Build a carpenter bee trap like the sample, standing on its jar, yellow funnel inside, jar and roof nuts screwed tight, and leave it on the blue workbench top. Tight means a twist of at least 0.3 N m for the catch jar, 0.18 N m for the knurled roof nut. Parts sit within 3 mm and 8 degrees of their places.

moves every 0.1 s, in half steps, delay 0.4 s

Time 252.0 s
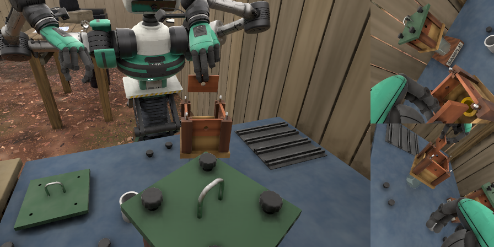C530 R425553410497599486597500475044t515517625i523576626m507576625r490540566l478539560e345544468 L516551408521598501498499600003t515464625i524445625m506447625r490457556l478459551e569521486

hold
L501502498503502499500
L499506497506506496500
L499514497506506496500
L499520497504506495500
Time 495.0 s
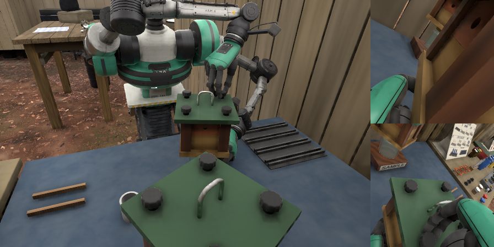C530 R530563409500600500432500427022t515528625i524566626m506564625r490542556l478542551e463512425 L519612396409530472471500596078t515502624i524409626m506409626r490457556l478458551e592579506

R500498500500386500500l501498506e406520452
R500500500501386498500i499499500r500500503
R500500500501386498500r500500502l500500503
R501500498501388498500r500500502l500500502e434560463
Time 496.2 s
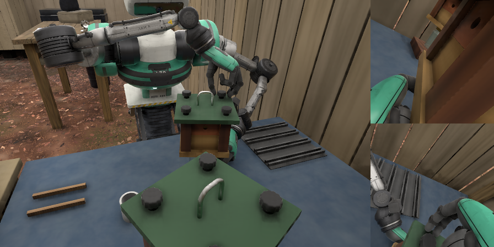C530 R530562409499600499600501504031t515523625i523569626m506570625r490540565l478539559e424532400 L519612396409530472471500596078t515502624i524409626m506409626r490457556l478458551e592579506

R501500504500402500500e597486539
R501500504499424502500e573466541
R497500501499456502500
R498498499499482502500
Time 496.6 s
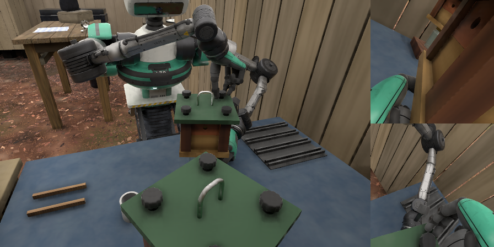C530 R530563408500600499564500576031t515523625i523569626m506570625r490540566l478539559e439539402 L519612396409530472471500596078t515502624i524409626m506409626r490457556l478458551e592579506

R498500499
hold
Rt500503500i500498500m500498500
Rt500506500i500494500m500495500e496494501
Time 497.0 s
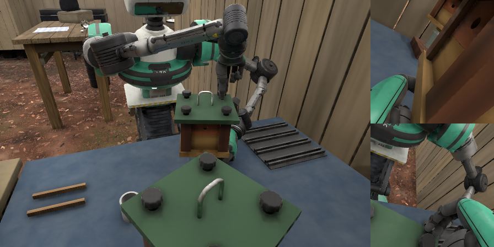C530 R530563409501600500514500599031t515523625i523569626m506570625r490540566l478539559e455535408 L519612396409530472471500596078t515502624i524409626m506409626r490457556l478458551e592579506

R502498501500502500500m500495500
Rt500506500i500494500m500495500
R500500500500500500500t500500499i500499500m500495500
Rm500495500
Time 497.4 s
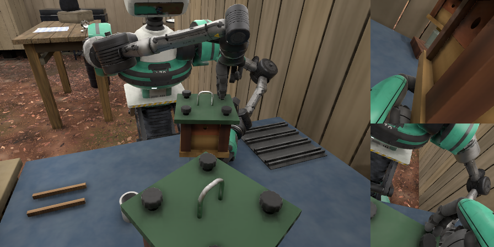C530 R530563409500600500512500599030t515524625i523569626m506569625r490540566l478539559e455535409 L519612396409530472471500596078t515502624i524409626m506409626r490457556l478458551e592579506

R500500500500502500500t501506499i500496499m500499499
R500500500500520500500t502517496i499491497m500495497r500501498l501500499e477496488
R500500500500544500500t502524493i498488496m500492496r500500497l501500497
R499498497500572500500m500491496r500500497e423496466
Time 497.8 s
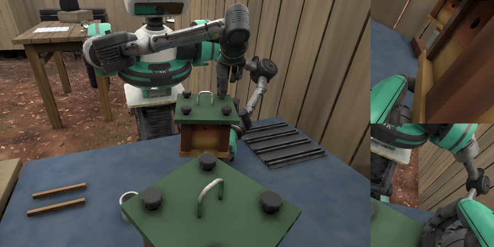C530 R530563409500600500513500599021t515527625i524564626m506563626r490540566l478539559e455534409 L519612396409530472471500596078t515502624i524409626m506409626r490457556l478458551e592579506

R499498497500596500500r500500497l501500497
R500498500501608498500t504525492i498487496m499490496r500500497e391476474
R500498500501610498500t504527490i498485495m499488495r500500497l500500498
R500498500501608498500t505529489r500500497l500500498 Lt504464498
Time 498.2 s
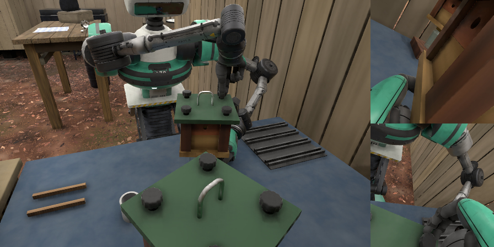C530 R531563409500600500528500596019t514529624i524563625m506562625r490540564l479539558e450534407 L519612396409530472471500596078t515502624i524409626m506409626r490457556l478458551e592579506

R502498501501606498500i497485495l500500498e439426519
R501498503501604498500r500501497l500501498
R499498504501602498500e488402549
R499498504500602500500
